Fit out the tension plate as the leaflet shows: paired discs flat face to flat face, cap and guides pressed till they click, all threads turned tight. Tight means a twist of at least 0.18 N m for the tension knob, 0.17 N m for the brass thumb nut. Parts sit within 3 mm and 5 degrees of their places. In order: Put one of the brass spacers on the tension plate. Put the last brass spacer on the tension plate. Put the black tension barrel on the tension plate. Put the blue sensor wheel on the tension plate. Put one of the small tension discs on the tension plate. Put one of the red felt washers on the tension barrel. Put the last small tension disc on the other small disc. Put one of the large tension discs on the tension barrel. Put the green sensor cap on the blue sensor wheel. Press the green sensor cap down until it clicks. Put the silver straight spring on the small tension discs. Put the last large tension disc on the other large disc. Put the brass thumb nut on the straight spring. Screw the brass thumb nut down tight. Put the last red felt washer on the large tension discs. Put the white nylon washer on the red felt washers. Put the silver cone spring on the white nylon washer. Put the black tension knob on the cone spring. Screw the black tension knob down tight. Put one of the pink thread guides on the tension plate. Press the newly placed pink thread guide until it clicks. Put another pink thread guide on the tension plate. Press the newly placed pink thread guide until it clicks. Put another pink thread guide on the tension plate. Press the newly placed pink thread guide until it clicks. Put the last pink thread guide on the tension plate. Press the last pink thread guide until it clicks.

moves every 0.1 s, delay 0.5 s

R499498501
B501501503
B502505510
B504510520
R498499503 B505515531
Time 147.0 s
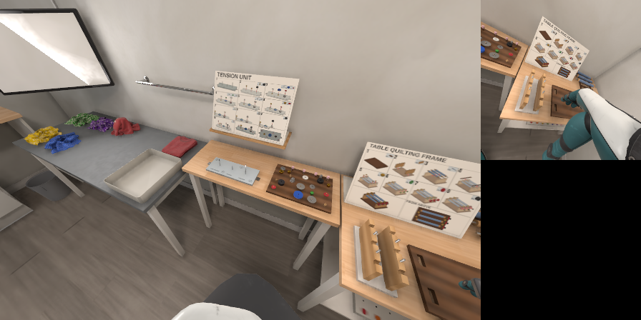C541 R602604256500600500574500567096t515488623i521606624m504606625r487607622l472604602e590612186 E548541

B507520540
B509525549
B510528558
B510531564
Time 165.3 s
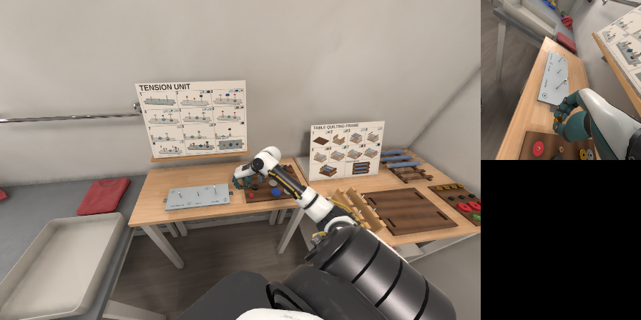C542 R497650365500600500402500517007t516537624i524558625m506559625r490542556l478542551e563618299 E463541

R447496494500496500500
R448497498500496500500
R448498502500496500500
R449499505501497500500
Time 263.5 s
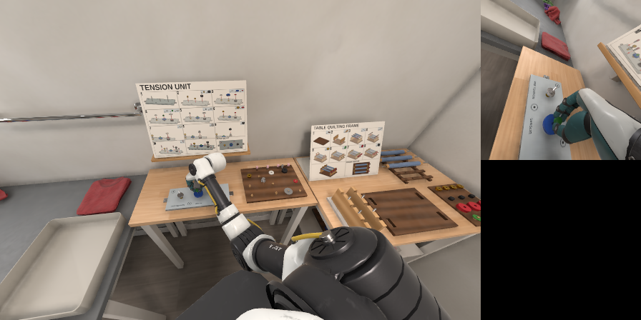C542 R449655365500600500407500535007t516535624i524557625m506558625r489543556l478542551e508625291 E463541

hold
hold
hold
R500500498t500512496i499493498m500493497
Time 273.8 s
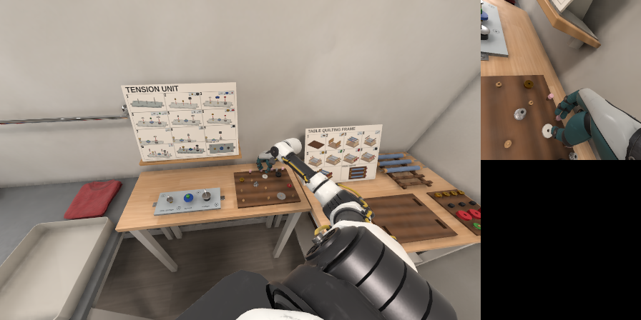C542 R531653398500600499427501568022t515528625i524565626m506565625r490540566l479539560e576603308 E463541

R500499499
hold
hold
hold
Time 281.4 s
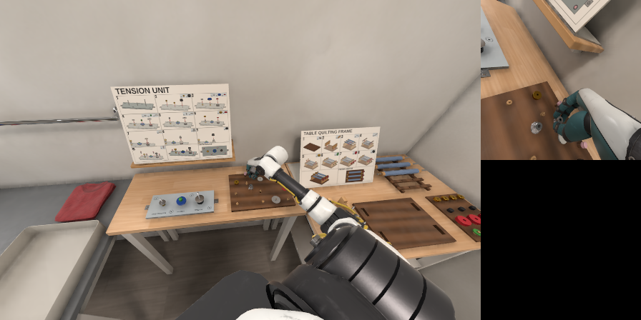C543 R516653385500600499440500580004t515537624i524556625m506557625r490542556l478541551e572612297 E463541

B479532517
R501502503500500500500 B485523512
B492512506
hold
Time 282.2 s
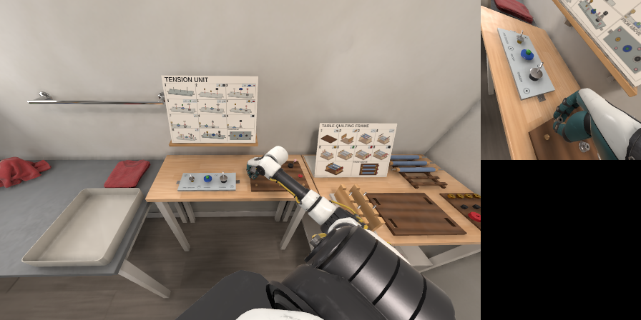C542 R517652387500600500440500580004t515537624i524556625m506557625r490542556l478541551e574612300 E463541

hold
hold
hold
hold
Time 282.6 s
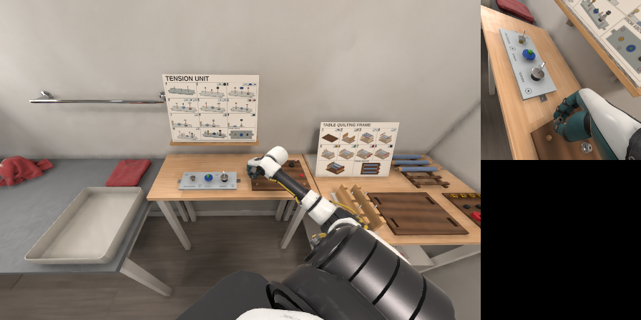C542 R516653385500600500440500580004t515537624i524556625m506557625r490542556l478541551e573612298 E463541

hold
R489492499500501500500
R476487498500502500500
R461485498500502500500
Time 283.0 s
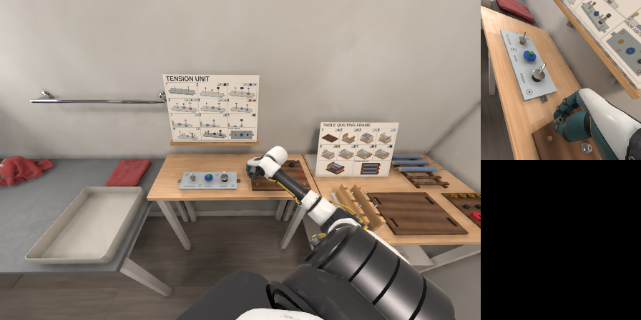C542 R516653385500600500440500580004t515537624i524556625m506557625r490542556l478541551e573612299 E463541

R451485498500502500500
R446485497500503499500
R444486497500503499500
R444487498501503500500
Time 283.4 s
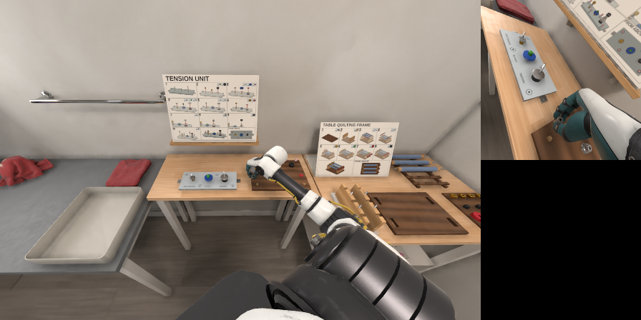C542 R513651385500600500441500580004t515537624i524556625m506557625r490542556l478541551e568615299 E463541

R445488499501503500500
R445492501500503500500
R445497504500503500500
R445503507501504500500
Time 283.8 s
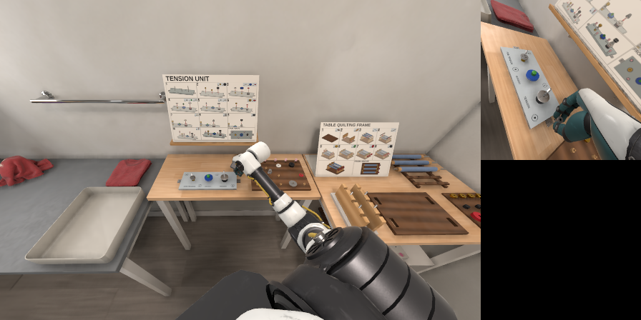C542 R496646385500600500443500582004t515537624i524556625m506557625r490542556l478541551e547623299 E463541

R445505508501504500500
R446506509501503500500
R449506508501503500500
R463509506501503500500
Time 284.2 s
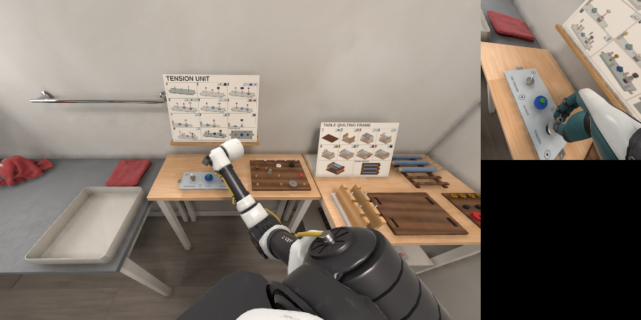C542 R469642385500600499448500585004t515537624i524556625m506557625r490542556l478542551e511622299 E463541

R478511503501503501500
R492508501
hold
R500498499
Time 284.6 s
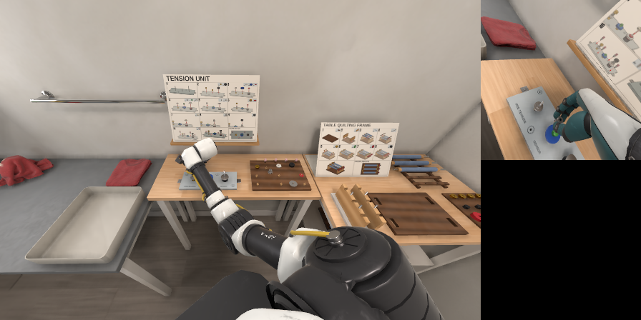C542 R445645389501600500452501588004t515537624i524556625m506557625r490542556l478541551e493612300 E463541

hold
hold
R501500498
R501502497
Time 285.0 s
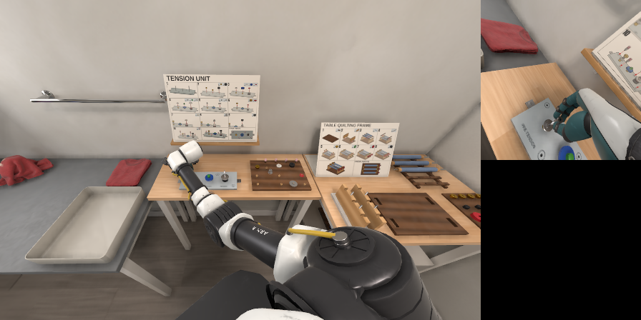C542 R437649391500600500454500589004t515537624i524556625m506557625r490542556l478541551e489609301 E463541

R501502497
R500502498
R500503499
R500503499
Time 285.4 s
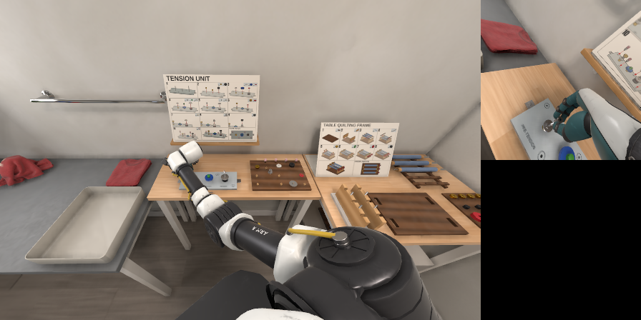C542 R437649390500600500454500589004t515537624i524556625m506557625r490542556l478541551e489609301 E463541

R500501499
hold
hold
hold
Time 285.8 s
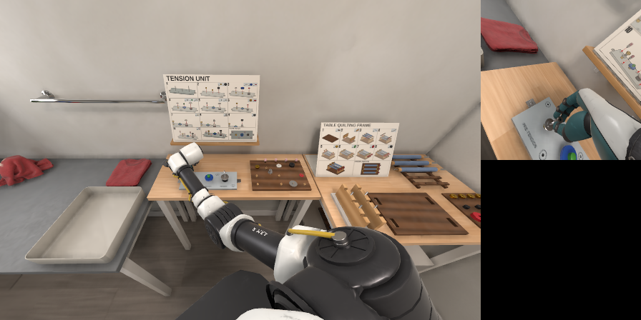C542 R437651390500600500454500589004t515537624i524556625m506557625r490542556l478541551e489610300 E463541

hold
R500498498
hold
R500498498
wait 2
R500505498
R500512498
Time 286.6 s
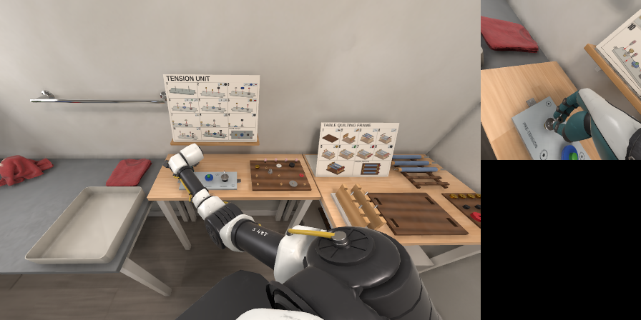C542 R437652390500600500455500589004t515537624i524556625m506557625r490542556l478541551e490610300 E463541

R501513498
R500508499t500508497m500496498
R500504499t500503499i500498499m500498499
R500500499t500499500i500501500m500501500
Rt500497500i500504500m500503500
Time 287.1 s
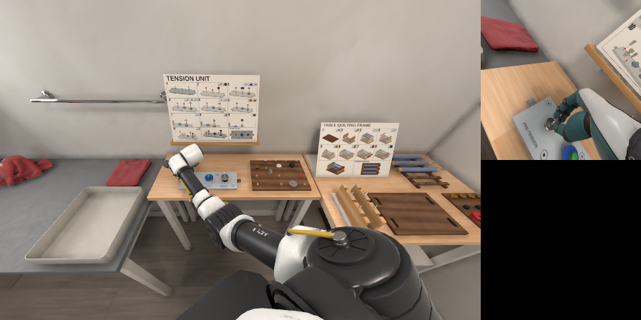C542 R437654390500600500454500589004t515537624i524556625m506557625r490542556l478541551e490610300 E463541

Rt500495500i500505500m500505500
Rt500493500i500508500m500508500r500500503l500500503
Ri500505500m500505500r500499503l500499503
Rm500502500r500498507l501498506
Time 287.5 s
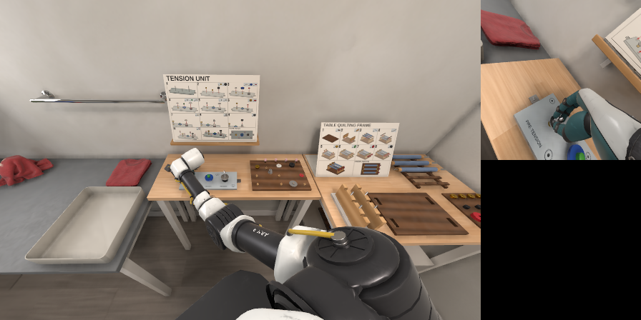C542 R437657390500600500454500589005t515537624i524556625m506557625r490542556l478542551e490610300 E463541

Rt500499500r500500504l500499504
R500496498r500500503l500500503
R500488498r500500502l500500502
R503480499
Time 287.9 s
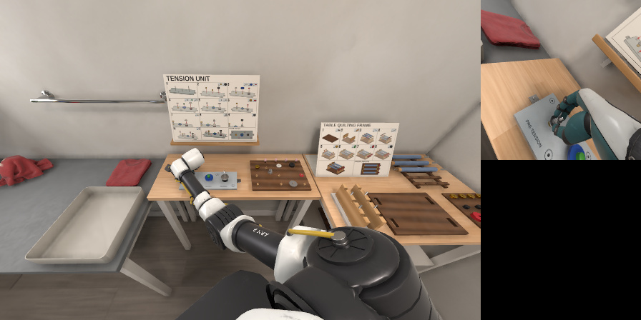C542 R437657390500600500454500589016t515532624i524562625m506563625r490542556l478541551e490610300 E463541

R516479500r500500502
R528486500r500500502l501500501
R525501498
R514513496r500499501
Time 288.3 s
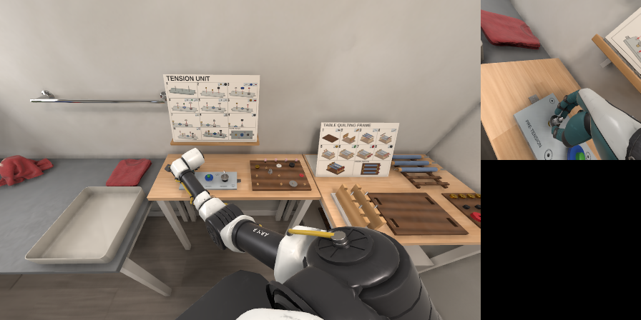C542 R438657390500600500455500589021t515529624i524565625m506565625r490541563l478540557e490611300 E463541

R505512496l500499501
R500504498
hold
hold
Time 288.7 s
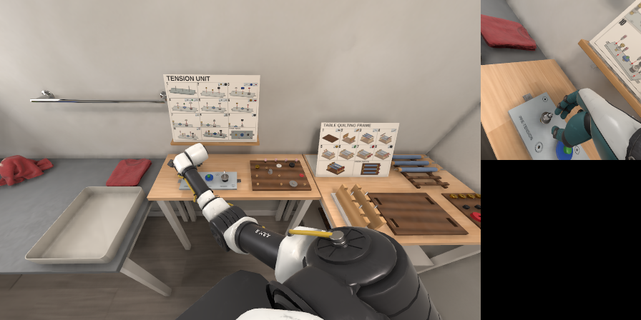C542 R445650390500600501455499589021t515529624i524565625m506565625r490541565l479540559e496615299 E463541

hold
Rt500496501i499506502m500496498
Rt500484502i498520503m499485486
R500498498t500471501i497531501m499478467
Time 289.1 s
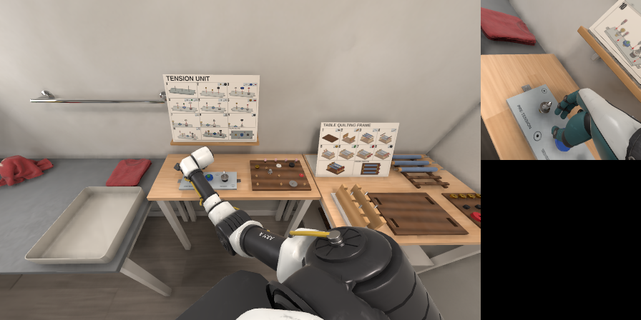C542 R447655390500600500455500589021t515529624i524565625m506565625r490540566l479539560e497616298 E463541

Rt500468499i494531497m500483460
Rt500474497i494521496m501494469
Ri494510497
Rm501500495
Rm500501496
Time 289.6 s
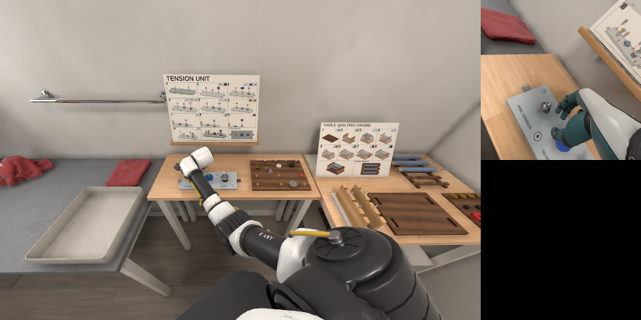C542 R447655390500600500455500589032t515519626i523578628m505554616r490540566l479539560e497616298 E463541

R501498499500501500500t500510501i500495501
R504495499500505500500t500516501i500489502
R511493498500509500500t500515498i500486501m500500499
R527491496500512500500t500512492i500487495
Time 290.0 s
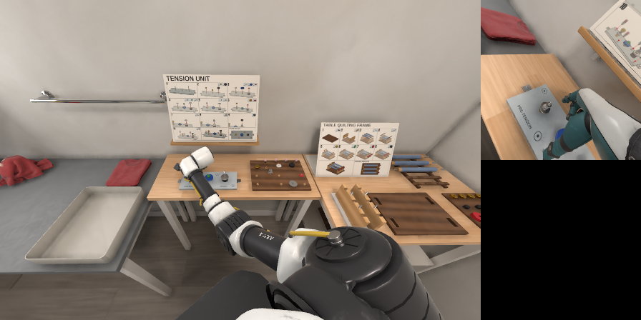C542 R447655389500600500455500589070t515489623i516605624m506543578r490540566l479539560e497616298 E463541

R543489496500514500500t501513483i500489489
R553490495500514499500t501510487i501490486
R555491495500513499500t499502501i500496498m500500499r500500499l500500499
R554494496500513500500t499499499i500499495m500501500r500501500l500501500
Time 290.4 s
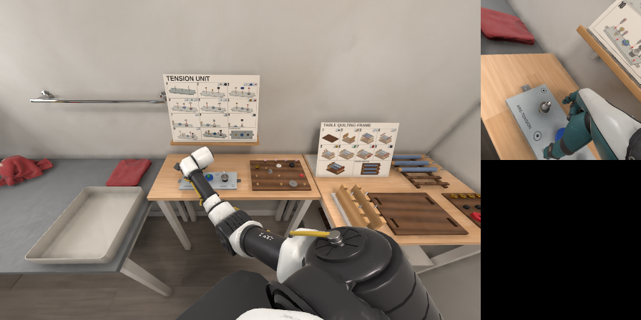C542 R448654389500600500457500590059t515497624i515599625m506544575r490540566l479539560e497616298 E463541

R555496496500514500500t500500498i500500499m500501500
R554498496499514499500t500504495i500497497m500500499r500500499l501500499
R554500496499514499500t500501496i500498495m500499500r500499500l501500500
R555501497500514500500t499500501i500499499
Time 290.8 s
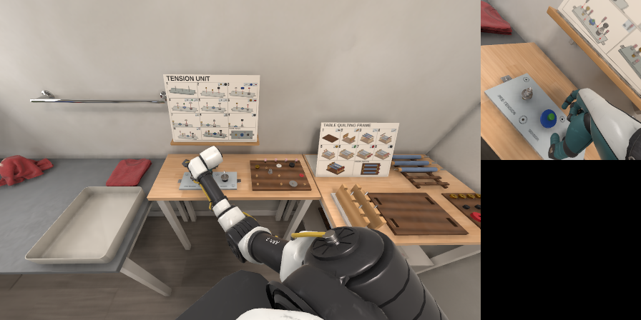C542 R467651388500600500478500598032t516515609i516580613m506543574r490540566l479539560e509624295 E463541

R555503497500515500500t500499499i500500497m500500501r500500501l500500501
R555504496500515500500t500502499i500499500m500501500l499500500
R555505496500515499500t500499499i500501499
R554505497500515499500t500501500i500499500m500500499r500500499l500500499
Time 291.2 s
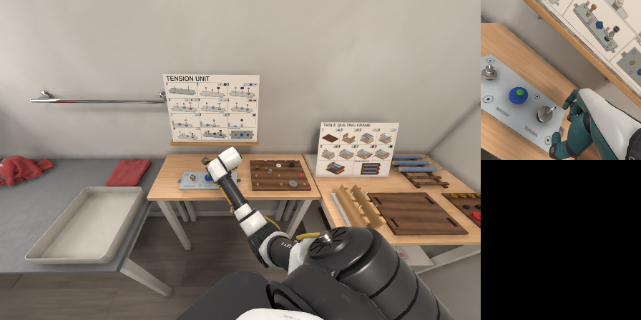C542 R491650387500600500498500600030t516516609i515579612m506544574r490540565l479539559e527628294 E463541

R554505497499515500500t500499500i500501500m500499500r499500500l501500500
R554505496499514500500t500502500i500498500m500499499r500500499l501500500
R555505496500514500500t501504499i501496499m500500497r500500497l500500497
R554504496500514500500m500500497l501500497
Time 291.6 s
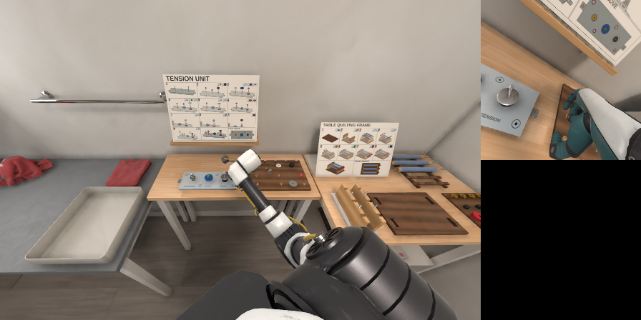C542 R514652386500600501520500598029t515517608i516577609m506544574r490540566l478539560e549626293 E463541

R554504497500514500500t501504499i501496498m500500497r500500497
R552505497500514499500t500496500i500504499m500500503r500500502l500500502
R550507497500515499500i499505500r500500502l500500502
R537509498500515500500r500500502
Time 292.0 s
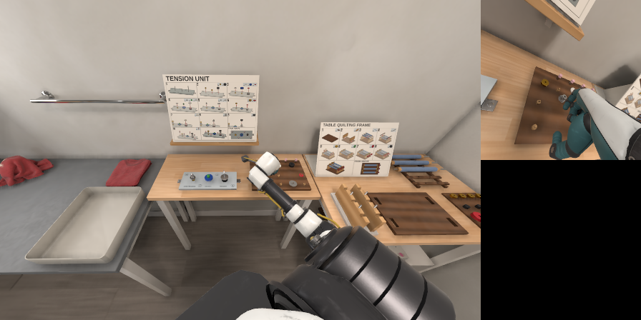C542 R538655385500600500541500591028t515517608i516577609m506543573r490540565l479539559e572617293 E463541

R523510498500514500500r500500502l500500502
R509506499l500500501
R502501499500503499500
hold
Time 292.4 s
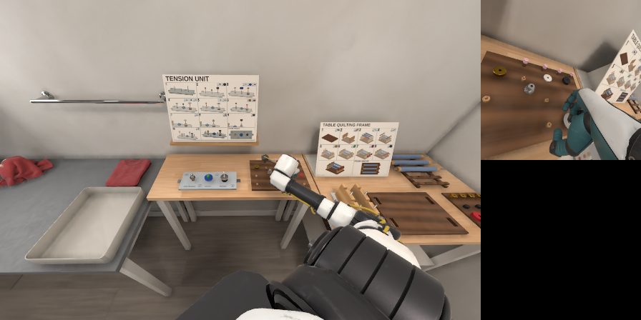C542 R561658384500600500559500580026t516518607i517576607m506543572r490540564l479539558e589601293 E463541

hold
hold
hold
R499498500
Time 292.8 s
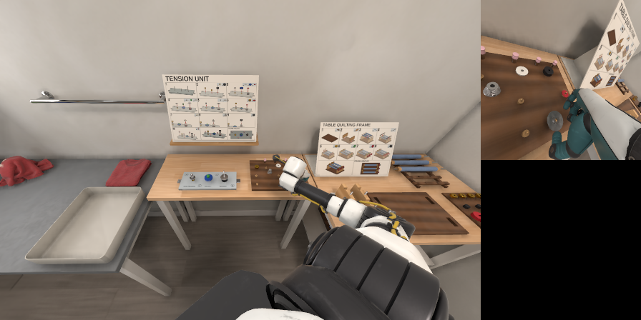C542 R570661383500600500571500570031t516516607i516578608m506544574r490540566l479539559e589601293 E463541

R499498501
hold
hold
hold
R499502500
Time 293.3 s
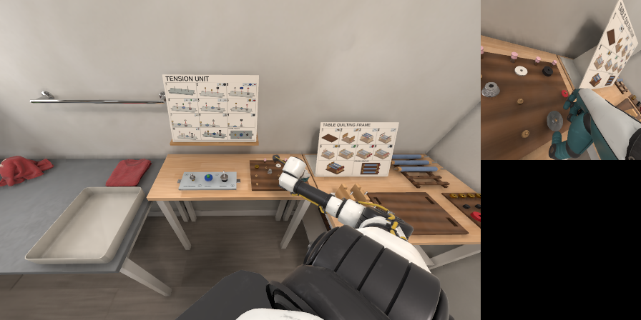C542 R570662383500600500572500570031t516516607i516578608m506544574r490540566l479539559e589601293 E463541

R498506500
R498508500
R499508500
R500507500
R499505500t500504499i500495500
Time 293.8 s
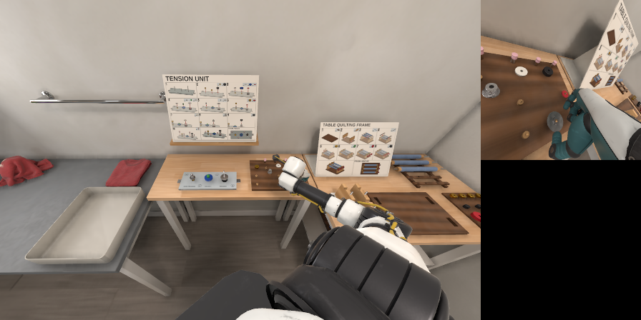C542 R570662384500600500572500570031t516516607i516578608m506544574r490540566l479539559e588602293 E463541

R499502499
R499500499t501505499i501495500
Rt501504500i501495500
Ri501495500
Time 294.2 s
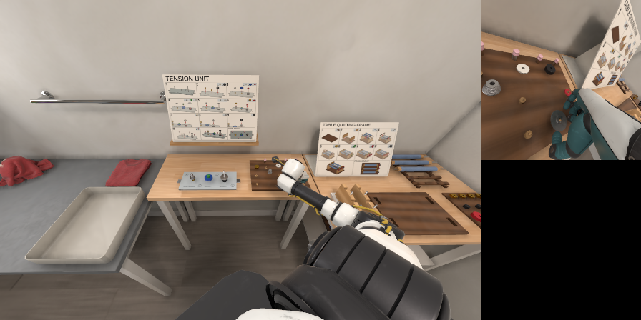C542 R570666384500600500572500570031t516516607i516578608m506544574r490540566l479539559e585607292 E463541

Rt500499500i500499499
R499499499t500501499i500497498m500500498r500501498l500500499
Rt499502499m500500497r500500497l501500497
Rt500504499m500500497r500500497
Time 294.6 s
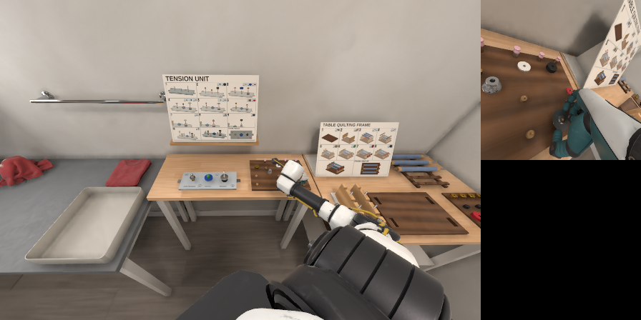C542 R570667384500600500572500570024t516520606i517573608m506544574r490540566l479539559e584608292 E463541

Ri500496500m500500497r500500497l501500497
Rm500500497r500500497
Rm500500497r500500497l500500498
Rm500500497r500500497l500500498
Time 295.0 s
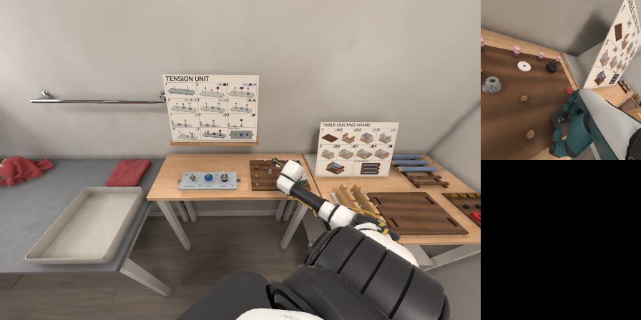C542 R570667384500600500572500570022t517520606i517571607m506544572r490540565l479539558e584608292 E463541

hold
Rm500500497r500501498l500501498
R500498500
R500488500
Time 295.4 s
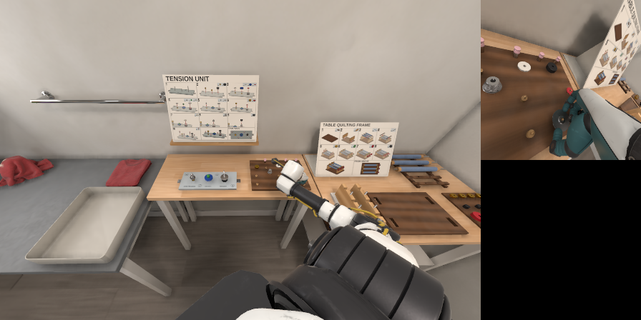C542 R570667384500600500572500570022t517521606i517572608m506544569r490540561l479539555e584608292 E463541

R498478500t500503499m500501499r499501499l500501499
R488478500
R476484501
R462488502
R451489504
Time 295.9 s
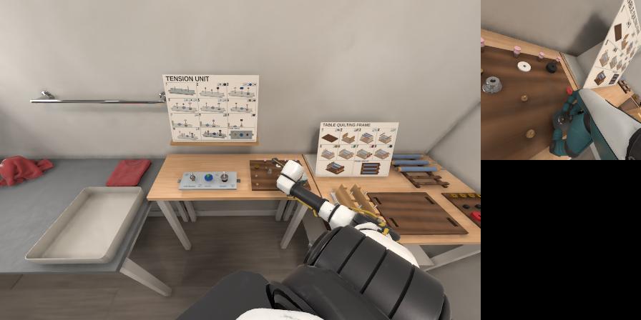C542 R570666384500600500572500570022t517521606i517571608m506544565r491541558l479540553e585606292 E463541

R445490504
R444490504
R446490504
R446489504
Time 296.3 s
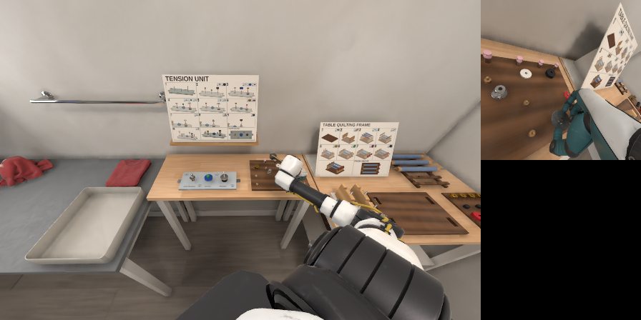C542 R563659385500600500572500570022t517522606i517571608m506545564r490541557l478541552e580610294 E463541

R447489504
R445490504
R445490503
R446490503
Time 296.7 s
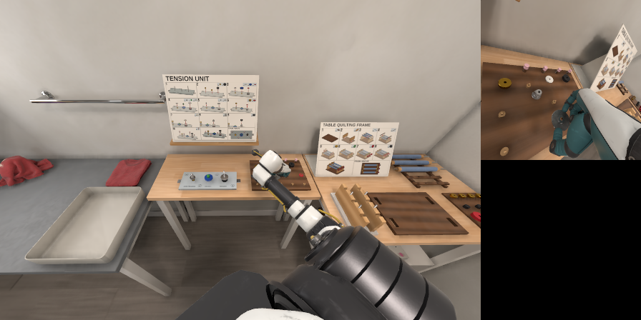C542 R540655386500600500572500570022t517522606i517571608m506545564r490541557l478541552e553623297 E463541

R446490504
R446491504
R446492503
R449494503
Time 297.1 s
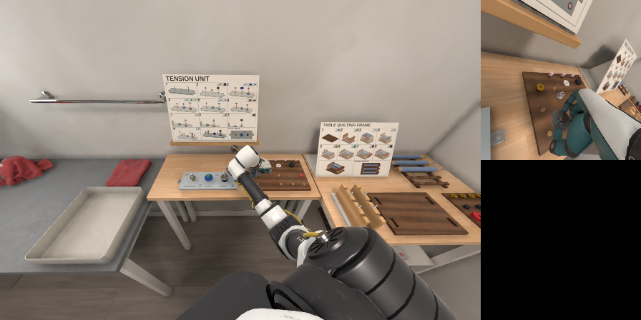C542 R517651388500600500572500570022t517522606i517571608m506545564r490541557l478541552e527625300 E463541

R461499502
R476504500
R490504499
Rt500504499i501495498r500501500
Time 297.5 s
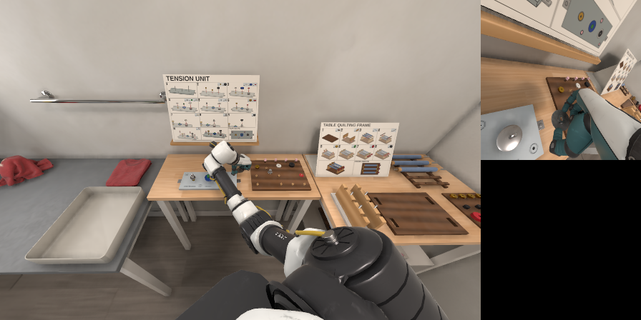C542 R497648390501600500572500570022t517522606i517571608m506545564r490541557l478541552e511620301 E463541

hold
Rt500503500i500497500
Rt500502501i500497502m500499510r500498509l501498508
Rt500502501i500497502
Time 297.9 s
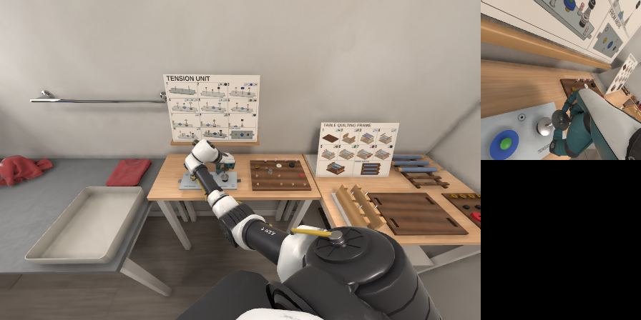C542 R480649391501600500572500570021t517522606i517571608m506545564r490541557l478541552e498614303 E463541

R500499499t501503501i501496501
Rt501504500i501495500
Rt501504500i501494500
Rt500504500i500495500
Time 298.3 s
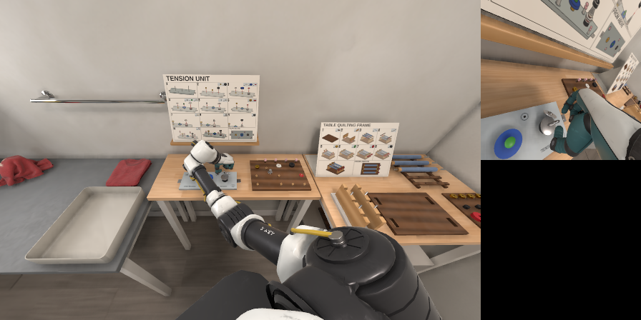C542 R479649391500600500572500570014t517526606i518566607m506545564r490542558l478541552e498614303 E463541

Rt500503500i500495500
Rt500503500i501494500
Rt500503500
Rt500503500i501496499
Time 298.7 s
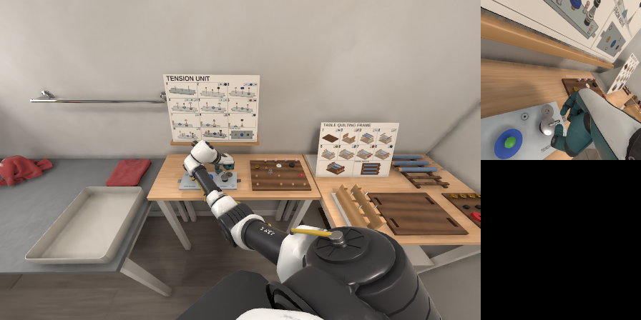C542 R480649391500600500572500570009t517529607i518562608m506543574r490540566l479539560e498614303 E463541

R500498498500499500500t500492500i498514499
R501498498500495500500t498482501i497524499
R503497498500491500500
R507497497500487500500t499489501i498513500
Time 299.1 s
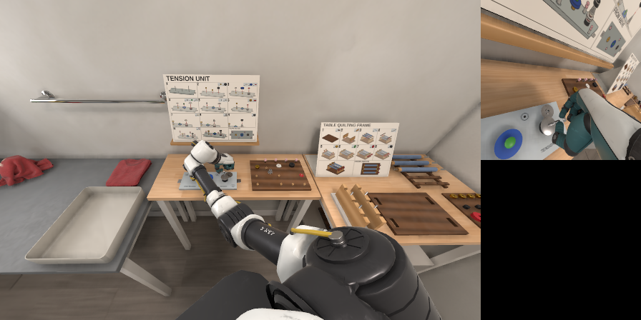C542 R480649391500600500572500570000t518534607i519554609m506544574r490540566l479539560e498614303 E463541

R510498497500484500500t499495500
R513500497500482500500t499498499
R512501498501482500500
R511502501501482500500t501500500
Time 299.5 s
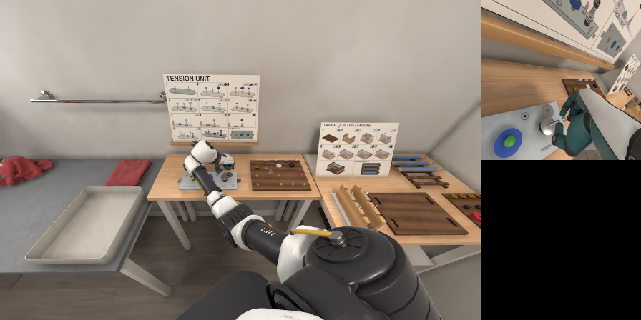C542 R480649391500600500568500573019t517523607i517570608m506544574r490540566l479539560e499615302 E463541

R507503503500482500500
R504504505500483500500
R501505507500483500500
R499505508500482500500
